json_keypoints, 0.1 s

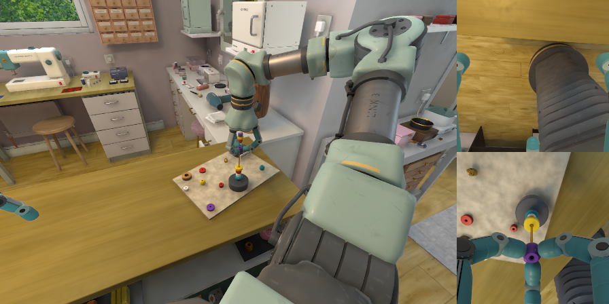R 330 -534 160, 0 0 -100, -83 55 0, 15, tips 0 -16 132, 13 7 132, -13 8 132. L 452 8 262, 0 0 -100, 0 -100 0, 142, tips 0 82 147, 71 -41 147, -71 -41 147. Head -57 36. Camera 73 -76 535, 44 -68 -59, -83 -55 0
{"right": {"points": [330.4, -533.8, 280.1, 344.8, -543.7, 160.1, 315.3, -524.1, 160.2], "thumb": [0.0, -16.5, 131.9], "index": [13.4, 6.9, 132.2], "middle": [-13.4, 7.6, 132.2]}, "left": {"points": [452.5, 7.3, 382.5, 452.3, -73.5, 262.3, 452.2, 88.6, 262.6], "thumb": [0.0, 82.0, 146.6], "index": [71.1, -41.0, 146.5], "middle": [-71.1, -41.0, 146.5]}, "head": [-0.988, 0.624]}

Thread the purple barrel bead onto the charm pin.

{"right": {"points": [329.9, -534.1, 245.7, 338.2, -539.8, 125.7, 321.3, -528.6, 125.7], "thumb": [0.0, -14.3, 130.7], "index": [9.3, 5.0, 129.9], "middle": [-9.4, 4.6, 130.0]}, "left": {"points": [452.7, 7.4, 382.4, 452.4, -73.4, 262.2, 452.4, 88.7, 262.5]}}
